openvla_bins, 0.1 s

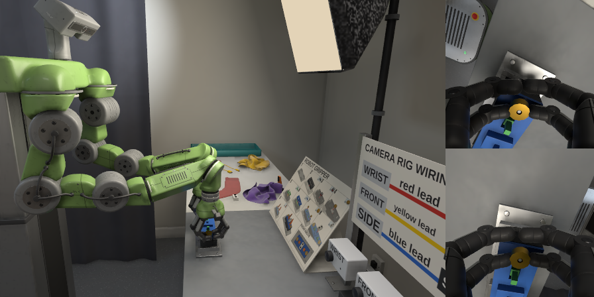R -44 312 1008, -1 97 25, -94 7 -34, 3, tips 19 -12 126, 18 7 124, -18 17 129, -18 -17 129. L -74 269 1178, -2 97 24, 85 -11 51, 0, tips 18 10 126, 18 -5 123, -18 -17 129, -18 17 129. Base. Camera 604, 2 -97 -25

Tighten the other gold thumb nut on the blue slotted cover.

125 128 128 127 165 137 4 128 126 130 128 133 131 128 133 132 128 123 132 131 128 129 127 165 138 3 128 131 130 128 122 132 128 123 132 128 133 132 128 128 128
